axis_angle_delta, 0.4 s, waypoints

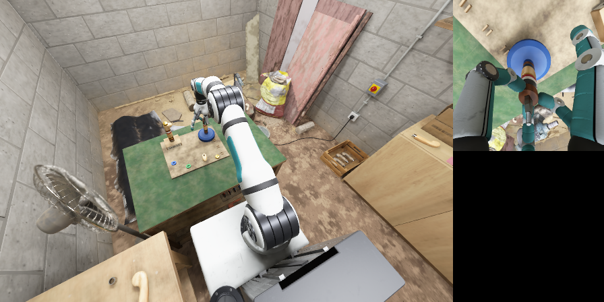R 764 -45 153, 0 0 -100, 100 -1 0, 26, tips 0 -20 132, 89 -29 145, 12 16 132, -13 17 132, -90 -29 145. Base. Camera 11 156 895, 53 -25 -81, -42 -91 0

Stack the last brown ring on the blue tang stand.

position: 0.0 0.0 -1.2; rotation: -0.06 -1.00 0.06 0.1; gripper: 2.8; thumb: 0.0 -0.1 0.0; index: 0.1 0.0 0.0; middle: 0.1 0.2 0.0; ring: -0.1 0.2 0.0; little: 0.0 0.0 0.0
base: 0.0 0.0 0.0
